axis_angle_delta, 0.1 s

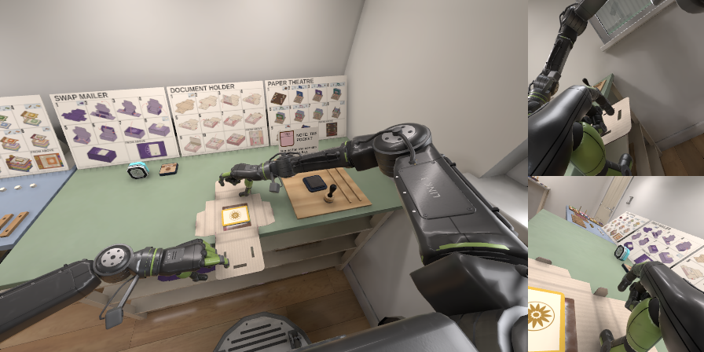R 542 10 833, 6 52 -85, 37 78 51, 39, tips 15 9 116, 15 84 116, 6 44 74, -10 40 66, -21 39 59. L 285 74 807, -8 -55 -83, -5 83 -55, 40, tips 15 -9 116, 15 -84 117, 6 -44 74, -10 -40 66, -21 -39 60. Base. Head -12 44. Camera 103 -16 1315, 70 -15 -70, -21 -98 0

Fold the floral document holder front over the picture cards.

right position: -0.1 0.0 -0.2; rotation: -0.09 0.06 -0.99 0.3; gripper: 4.0; thumb: 0.0 0.0 0.0; index: 0.0 0.0 0.1; middle: 0.0 0.0 0.0; ring: 0.0 0.0 0.0; little: 0.0 0.0 0.0
left position: 0.0 -0.2 0.0; rotation: -0.05 0.04 -1.00 0.2; gripper: 4.0; thumb: 0.0 0.0 0.0; index: 0.0 0.0 0.0; middle: 0.0 0.0 0.0; ring: 0.0 0.1 0.0; little: -0.1 0.0 0.0
base: 0.0 0.0 0.0
